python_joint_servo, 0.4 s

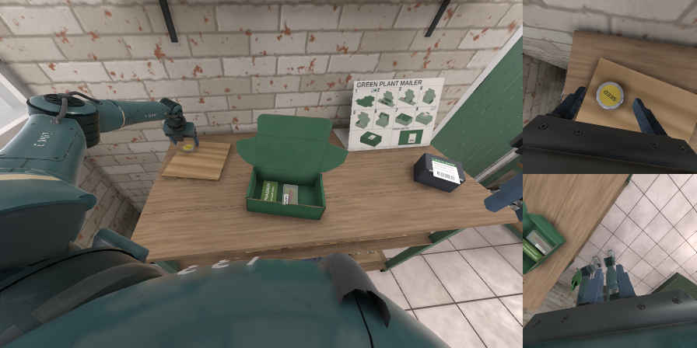R joints 125 60 -100 119 -65 100 -110, 358 -241 327, 0 0 -100, -17 -99 0, 24. L joints 87 56 -115 51 -91 49 -154, 568 591 60, 28 27 -92, 44 -89 -13, 84. Torso joints 457. Base. Head 23 47. Camera 103 30 535, 63 26 -73, 38 -92 0
right.servo_j([2.175, 1.039, -1.739, 2.073, -1.132, 1.739, -1.928])
right.gripper.move(0.024)
left.servo_j([1.511, 0.986, -2.009, 0.898, -1.580, 0.863, -2.689])
left.gripper.move(0.084)
torso.move(0.457)
base.move(0.000, 0.000, 0.000)
head.move(0.393, 0.816)

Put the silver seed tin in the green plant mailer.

left.servo_j([1.437, 0.944, -1.994, 0.821, -1.549, 0.813, -2.717])
